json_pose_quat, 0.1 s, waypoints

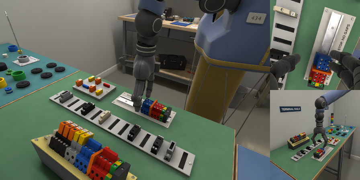R 539 -484 77, 0 0 -100, -99 10 0, 67, tips 0 -45 177, 15 44 178, -15 45 178. Camera 983 -429 418, -81 -15 -56, -21 98 5
{"arm": {"position": [0.539, -0.484, 0.077], "rotation": [0.003, -0.670, 0.742, 0.001], "gripper": 0.067, "thumb": [0.000, -0.045, 0.177], "index": [0.015, 0.044, 0.178], "middle": [-0.015, 0.045, 0.178]}}

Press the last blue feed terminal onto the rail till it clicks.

{"arm": {"position": [0.551, -0.488, 0.071], "rotation": [0.001, -0.677, 0.736, -0.003], "gripper": 0.068, "index": [0.015, 0.045, 0.178], "middle": [-0.015, 0.045, 0.179]}}
